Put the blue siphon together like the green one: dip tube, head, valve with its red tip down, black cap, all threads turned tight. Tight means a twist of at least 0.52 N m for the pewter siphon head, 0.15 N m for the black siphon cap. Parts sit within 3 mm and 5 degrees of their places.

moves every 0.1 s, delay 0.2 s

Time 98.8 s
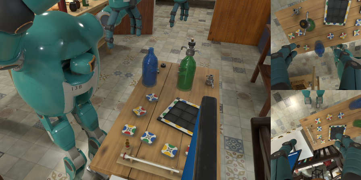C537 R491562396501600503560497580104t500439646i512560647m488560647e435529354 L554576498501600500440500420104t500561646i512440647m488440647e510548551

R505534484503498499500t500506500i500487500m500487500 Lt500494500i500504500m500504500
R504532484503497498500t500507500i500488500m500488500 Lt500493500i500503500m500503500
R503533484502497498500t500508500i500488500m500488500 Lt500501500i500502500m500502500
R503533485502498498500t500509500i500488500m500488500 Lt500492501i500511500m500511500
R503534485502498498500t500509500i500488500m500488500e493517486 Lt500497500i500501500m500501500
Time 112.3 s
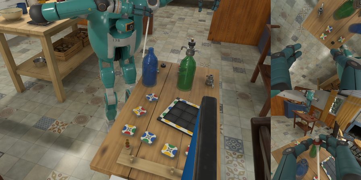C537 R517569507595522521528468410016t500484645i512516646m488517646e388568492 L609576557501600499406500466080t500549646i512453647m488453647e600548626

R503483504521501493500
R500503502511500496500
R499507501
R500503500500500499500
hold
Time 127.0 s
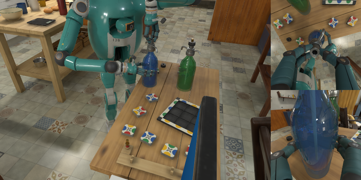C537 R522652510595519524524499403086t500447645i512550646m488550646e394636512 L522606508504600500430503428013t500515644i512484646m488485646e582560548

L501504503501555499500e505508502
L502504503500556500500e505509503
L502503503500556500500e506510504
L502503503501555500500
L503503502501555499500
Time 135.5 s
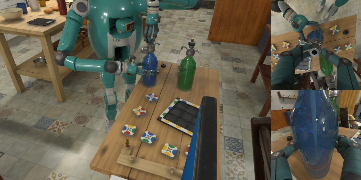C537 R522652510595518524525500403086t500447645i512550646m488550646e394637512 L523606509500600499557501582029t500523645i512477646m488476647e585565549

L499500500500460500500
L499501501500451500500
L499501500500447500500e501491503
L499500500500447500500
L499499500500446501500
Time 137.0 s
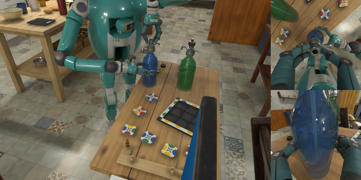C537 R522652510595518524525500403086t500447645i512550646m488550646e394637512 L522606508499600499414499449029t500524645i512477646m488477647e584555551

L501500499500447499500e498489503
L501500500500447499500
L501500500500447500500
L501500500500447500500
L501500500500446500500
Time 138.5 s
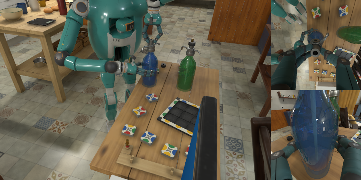C537 R522652510595518524525500403086t500447645i512550646m488550646e394637512 L523606508499600500594500465019t500520646i512484647m488483647e582544555

L500500500500540500500t500475487i500518492m500520491
L499500500500549500500t500477489i500515494m500519492
L499500500500553500500t500476488i500517493m500520491
L498499500500554500500e501507497
L498499500500554501500i500516493
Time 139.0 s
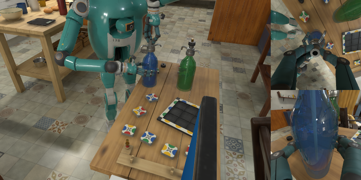C537 R522652510595518524525500403086t500447645i512550646m488550646e394637512 L523607508500600500551500414014t500516645i512487645m488485646e583547554

L498500500500554501500
L499500501499554500500e501507498
L499500501499554500500
L498500501500554500500
L498500501500554500500
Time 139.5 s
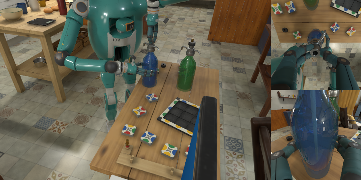C537 R522652510595518524525499403086t500447645i512549646m488550646e394636512 L523607508500600499454499411013t500516644i512487645m488485646e583552552

L499500502500554500500e501506498
L499499502500554500500
L499499502500554500500
L499500502500554501500
L500500502500554501500e502506500
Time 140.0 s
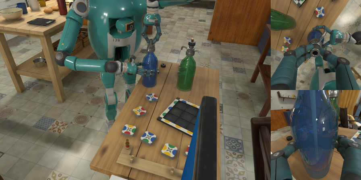C537 R522652510595518524525499403086t500447645i512549646m488550646e394637512 L522607508500600500400500493013t500516644i512487645m488485646e584556551

L500499502500554500500
L500499502500554500500
L501500501500554500500
L501500501500554500500
L501499501500554500500e500505499
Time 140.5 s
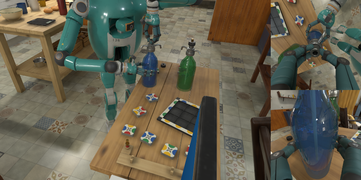C537 R522652510595518524524499403086t500447645i512550646m488550646e394636512 L523607509500600499442500581013t500516644i512487645m488485646e584560550

L501499501500554500500
L501499501500552500500
L501499500501545500500
L501499500501535500500t500481492i500512496m500516494
L501499500500521500500t500493498i500504499m500506499
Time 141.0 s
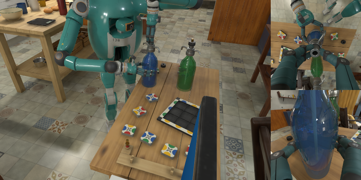C537 R522652510595518524525500403086t500447645i512550646m488550646e394636512 L523607509500600499536501593013t500516644i512487645m488485646e585565549

L501499501500508500500t500501500i500499500m500499500
Lt500502500i500498500m500498500
Lt500503499i500498499m500497499
Lt500504499i500497499m500497499
Lt500504501i500495500m500496500
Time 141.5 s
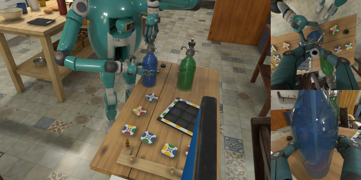C537 R522652510595519524525500403086t500447645i512550646m488550646e394636512 L523607509499600500559501581018t500518645i512483646m488482647e585566549

Lt500504501i500494501m500496500
L500500500500493500500t500509501i500488501m500491500
L499500500500479500500t500515500i500485500m500486500e501494502
L499500500500465500500i500488500
L499500500500454500500t500508500
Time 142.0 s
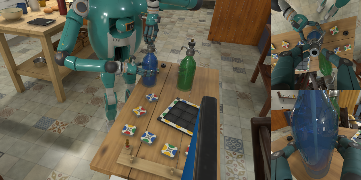C537 R522652510595518524525500403086t500447645i512550646m488550646e394636512 L523607509499600500552500586035t500526645i512474647m488474646e585566549

L499500500500447500500
L499500500500445500500
L499500500500445500500e499490502
L499500500500445500500
L499500499500445500500
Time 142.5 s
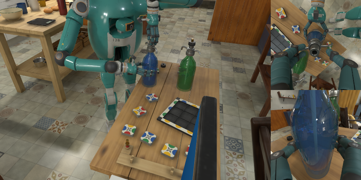C537 R522652510595518524525500403086t500447645i512549646m488550646e394637512 L523607509499600500462500593055t500537645i512465646m488465646e585563549

L499500499500444500500
L500500499500445500500
L500500499500445500500e499489503
L500500499500445500500
L500500499500445500500
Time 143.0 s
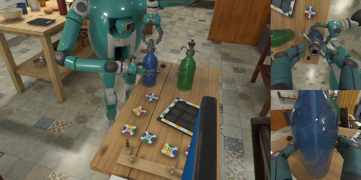C537 R522652510595518524525500403086t500447645i512550646m488550646e394637512 L522607509499600499401499514055t500537645i512464646m488465646e584558550

L500500499501445500500
L500500499500445500500
L501500499500445500500
L501500500500444500500e498489503
L501500500501445500500
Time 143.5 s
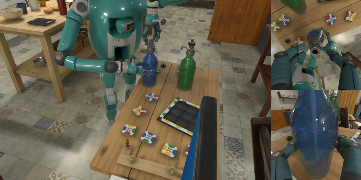C537 R522652510595518524525500403086t500447645i512550646m488550646e394637512 L522607508499600499439499421055t500537645i512464646m488465646e584554552

L501500500501445500500
L501500500500445500500
L501500500500445499500
L501500501501445499500e498489504
L500500501500445500500
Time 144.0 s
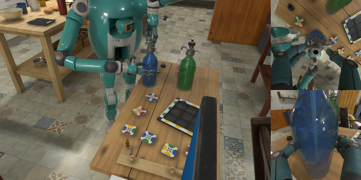C537 R522652510595518524525500403086t500447645i512550646m488550646e394637512 L523607508499600499538500408055t500537645i512464646m488465646e583549553

L501501501500450500500
L501503501500459500500
L500508500500472500500
L500516500500487500500
L500520500t500499500i500501500m500501500
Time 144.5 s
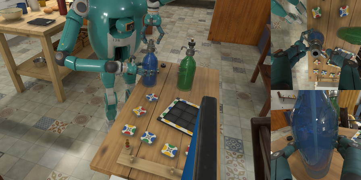C537 R522652510595518524525500403086t500447645i512550646m488550646e394637512 L523608508500600499596500472055t500537645i512464646m488465646e582544555

L500519500
L500514500t500495500i500505500m500505500e500503498
L500508500t500495500
L500503500t500495500i500505500m500505500
Lt500495500i500505500m500505500
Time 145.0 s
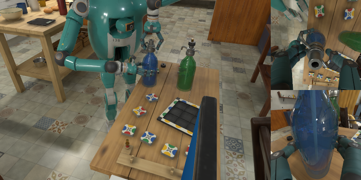C537 R522652510595518524525500403086t500447645i512550646m488550646e394637512 L523617508500600499598500479050t500534646i512467647m488467646e583547554

Lt500495500i500505500m500505500
Lt500495500i500505500m500505500
L500501500t500500499i500505500m500499500
Lt500495498i500503499m500504499
L500501500500508500500t500484495i500510497m500512497
L500501500500521500500t500476492i500517495m500518495
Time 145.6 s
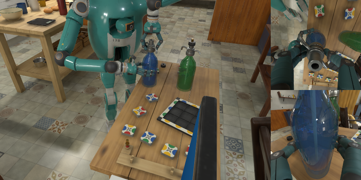C537 R522652510595518524525500403086t500447645i512550646m488550646e394637512 L523617508500600499598500478040t500529646i512473647m488472647e583547554

L499500499500535500500t500473490i500520494m500521494
L499500499500547500500
L498500500500554500500t500473490e501506498
L498500500500556500500
L498500500500556501500
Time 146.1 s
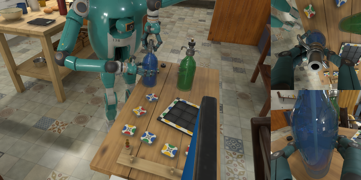C537 R522652510595518524525500403086t500447645i512550646m488550646e394637512 L523618508500600499576500435036t500527645i512475646m488474646e583550553

L499500500500556501500
L499500500500556500500e501506498
L498500500500555500500
L498500501500556500500
L498500501500556501500
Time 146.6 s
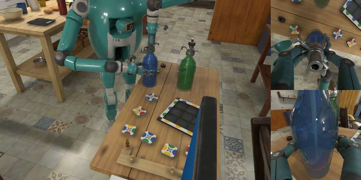C537 R522652510595518524525500403086t500447645i512549646m488550646e394637512 L523618508500600500481500402036t500527645i512475646m488474646e584554552

Rm500476498 L498500501500556501500e501505499
L498500502500556501500
L498500502500556500500
L499500502500556500500
L499500502500556501500e502505501
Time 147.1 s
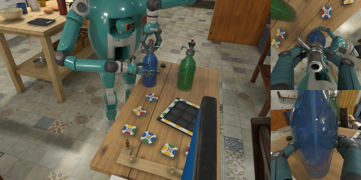C537 R522652510595518524525499403086t500447645i512549646m488550646e394637512 L523618508499600500405499468036t500527645i512475646m488473646e585558551

L500500502500556501500
L500500502500556501500
L500500502500556500500
L501500502500555500500e501504500
L501500502500556500500
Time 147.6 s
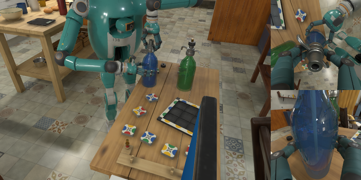C537 R522652510595518524524499403086t500447645i512549646m488550646e394636512 L522618508500600499426500567036t500527645i512474646m488473646e585562550

L501500502501556500500t500474490i500520493m500522493
L501500501501556500500
L501500501501551501500e501504500
L501500501500543500500
L499500501500530500500
